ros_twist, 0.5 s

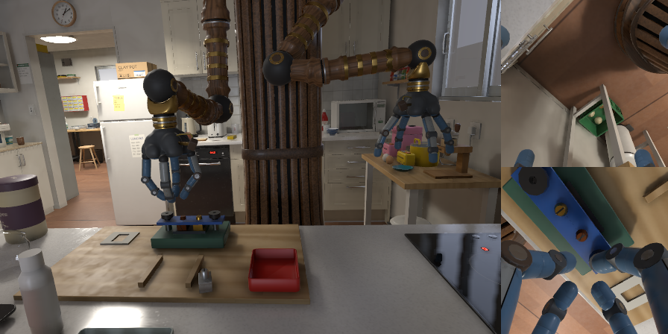R 518 -335 987, 0 0 -100, 8 -100 0, 31, tips 0 -26 176, 25 0 176, 0 24 175, -25 0 175. L 338 381 1044, 0 0 -100, 0 -100 0, 195, tips 0 110 179, 110 0 179, 0 -110 179, -110 0 179. Camera 1289 -91 1231, -97 -4 -22, -3 100 -5

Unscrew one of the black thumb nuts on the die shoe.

right_twist: {linear: {x: 0.019, y: -0.028, z: -0.020}, angular: {x: -0.01, y: 0.00, z: -1.70}}
right_gripper: {position: 0.042}
right_thumb: {thumb_x: 0.000, thumb_y: -0.024, thumb_z: 0.014}
right_index: {index_x: 0.032, index_y: 0.000, index_z: 0.020}
right_middle: {middle_x: 0.000, middle_y: 0.033, middle_z: 0.019}
right_ring: {ring_x: -0.032, ring_y: 0.000, ring_z: 0.020}
left_twist: {linear: {x: 0.000, y: 0.000, z: 0.000}, angular: {x: 0.00, y: 0.00, z: 0.00}}
left_gripper: {position: 0.195}
left_thumb: {thumb_x: 0.000, thumb_y: 0.000, thumb_z: 0.000}
left_index: {index_x: 0.000, index_y: 0.000, index_z: 0.000}
left_middle: {middle_x: 0.000, middle_y: 0.000, middle_z: 0.000}
left_ring: {ring_x: 0.000, ring_y: 0.000, ring_z: 0.000}
